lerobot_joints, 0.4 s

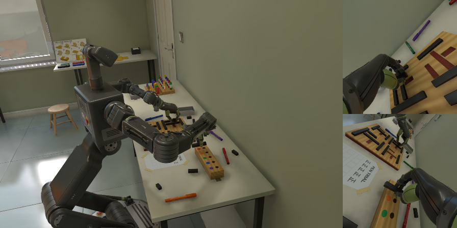R joints 53 83 -57 109 116 -55 -53, 407 -312 97, 8 8 -99, 40 91 11, 10, tips 15 33 124, 24 57 126, 7 58 125, -10 43 56, -22 42 51. L joints 74 36 -90 122 27 -76 69, 473 54 66, 23 5 -97, -91 36 -19, 10, tips 15 -33 124, 24 -58 125, 7 -58 125, -10 -42 56, -22 -42 51. Torso joints 323. Base. Camera -311 -1300 832, 45 79 -42, 85 -52 -7
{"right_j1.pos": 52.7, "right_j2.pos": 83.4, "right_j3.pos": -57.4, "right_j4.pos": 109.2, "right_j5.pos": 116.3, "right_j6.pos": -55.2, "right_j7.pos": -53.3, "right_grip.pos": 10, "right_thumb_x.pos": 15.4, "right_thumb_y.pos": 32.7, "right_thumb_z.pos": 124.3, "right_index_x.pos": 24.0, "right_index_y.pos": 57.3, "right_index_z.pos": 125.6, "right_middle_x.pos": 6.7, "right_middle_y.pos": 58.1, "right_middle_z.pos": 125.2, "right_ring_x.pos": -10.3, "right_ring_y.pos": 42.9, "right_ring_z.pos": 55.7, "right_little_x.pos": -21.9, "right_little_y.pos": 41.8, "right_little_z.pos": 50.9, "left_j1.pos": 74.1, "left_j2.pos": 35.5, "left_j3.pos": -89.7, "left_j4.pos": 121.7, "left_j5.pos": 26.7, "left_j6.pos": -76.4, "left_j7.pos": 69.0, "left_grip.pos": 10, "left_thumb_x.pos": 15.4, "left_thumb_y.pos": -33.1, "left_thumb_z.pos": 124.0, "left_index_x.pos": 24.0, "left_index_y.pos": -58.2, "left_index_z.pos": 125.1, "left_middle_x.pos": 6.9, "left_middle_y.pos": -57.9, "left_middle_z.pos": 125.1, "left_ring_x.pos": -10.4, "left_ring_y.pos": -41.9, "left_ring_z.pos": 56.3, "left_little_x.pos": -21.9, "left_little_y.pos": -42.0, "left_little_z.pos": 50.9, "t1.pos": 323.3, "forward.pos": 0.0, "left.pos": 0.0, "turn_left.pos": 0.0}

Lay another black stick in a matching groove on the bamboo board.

{"right_j1.pos": 58.7, "right_j2.pos": 72.4, "right_j3.pos": -62.7, "right_j4.pos": 116.3, "right_j5.pos": 101.8, "right_j6.pos": -49.9, "right_j7.pos": -35.0, "right_grip.pos": 0, "right_thumb_x.pos": 18.1, "right_thumb_y.pos": 50.7, "right_thumb_z.pos": 118.3, "right_index_x.pos": 22.1, "right_index_y.pos": 48.5, "right_index_z.pos": 122.5, "right_middle_x.pos": 6.0, "right_middle_y.pos": 51.1, "right_middle_z.pos": 122.1, "right_ring_x.pos": -10.5, "right_ring_y.pos": 43.2, "right_ring_z.pos": 55.5, "right_little_x.pos": -21.5, "right_little_y.pos": 41.8, "right_little_z.pos": 50.8, "left_j1.pos": 73.4, "left_j2.pos": 36.5, "left_j3.pos": -90.3, "left_j4.pos": 122.2, "left_j5.pos": 25.6, "left_j6.pos": -76.3, "left_j7.pos": 69.0, "left_grip.pos": 0, "left_thumb_x.pos": 17.1, "left_thumb_y.pos": -49.0, "left_thumb_z.pos": 118.5, "left_index_x.pos": 22.6, "left_index_y.pos": -50.8, "left_index_z.pos": 122.6, "left_middle_x.pos": 5.8, "left_middle_y.pos": -49.8, "left_middle_z.pos": 121.3, "left_ring_x.pos": -10.6, "left_ring_y.pos": -42.1, "left_ring_z.pos": 56.2, "left_little_x.pos": -21.5, "left_little_y.pos": -42.0, "left_little_z.pos": 50.8, "t1.pos": 324.0, "forward.pos": 0.1, "left.pos": 0.0, "turn_left.pos": 0.0}
